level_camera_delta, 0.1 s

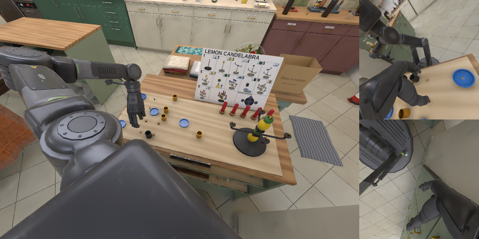R 248 717 -245, -47 48 -74, 42 86 30, 96, tips 15 -12 123, 24 105 124, 6 106 125, -10 40 66, -21 39 60. L -215 535 404, 1 100 0, -10 0 99, 69, tips 15 -5 124, 24 -88 125, 7 -89 125, -10 -40 66, -22 -39 59. Base. Head 44 53. Camera 1452, 0 80 60, 100 0 0

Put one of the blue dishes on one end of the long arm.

R500500500t500500500i499500500m500500500r500500500l499500501 L445517508500507501501t500500500i500500500m500500500r500500500l500500499
